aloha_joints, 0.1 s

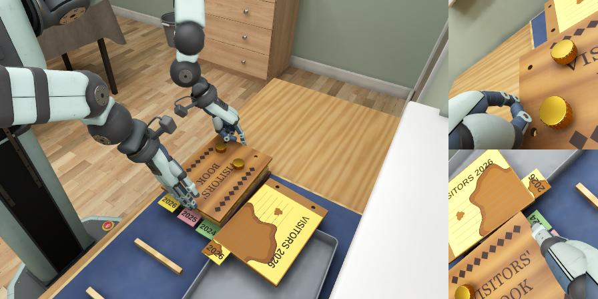R joints 103 -7 63 101 40 22 102, 429 187 138, 23 89 -40, 32 -45 -83, 25, tips 46 87 62, 22 121 81, 4 129 86, -15 122 82. L joints 130 60 10 131 32 44 -13, 391 346 70, 0 -9 -100, -88 -48 4, 0, tips 28 -66 79, 24 -92 102, 4 -34 54, -8 -31 49. Torso joints 732. Base. Camera 717 -154 595, -40 61 -68, 84 55 1
[2.271, 1.039, 0.174, 2.284, 0.558, 0.774, -0.221, 0.00, 0.028, -0.066, 0.079, 0.024, -0.092, 0.102, 0.004, -0.034, 0.054, -0.008, -0.031, 0.049, 1.805, -0.126, 1.106, 1.755, 0.703, 0.376, 1.787, 0.32, 0.046, 0.087, 0.062, 0.022, 0.121, 0.081, 0.004, 0.129, 0.086, -0.015, 0.122, 0.082, 0.732, 0.000, 0.000, 0.000]

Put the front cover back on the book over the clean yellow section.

[2.281, 1.071, 0.172, 2.287, 0.533, 0.767, -0.291, 0.00, 0.028, -0.066, 0.079, 0.033, -0.080, 0.104, 0.004, -0.033, 0.054, -0.008, -0.031, 0.050, 1.786, -0.132, 1.109, 1.738, 0.656, 0.394, 1.767, 0.13, 0.047, 0.087, 0.062, 0.022, 0.122, 0.080, 0.004, 0.119, 0.096, -0.014, 0.109, 0.093, 0.732, 0.000, 0.000, 0.000]
